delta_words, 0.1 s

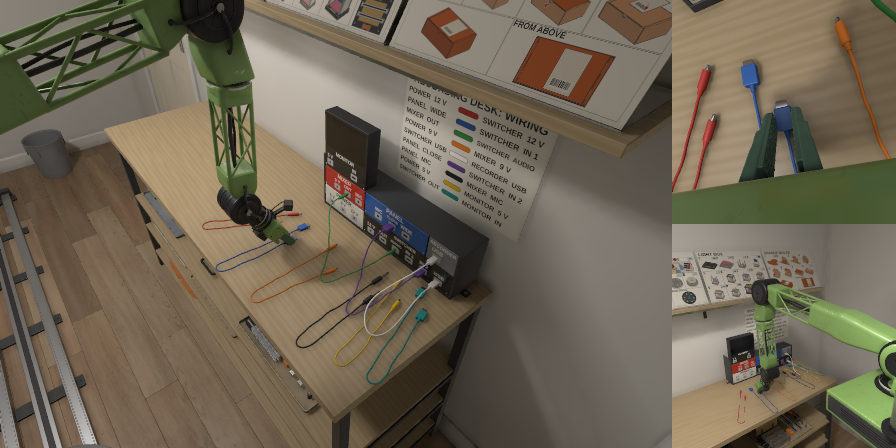R -128 846 926, 46 83 32, 58 0 -82, 20. Base. Camera 1676, 1 65 76, 100 -1 0

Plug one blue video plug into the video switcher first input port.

R right 13 up 27 near 15 tipaway 0 close 20 B500500500
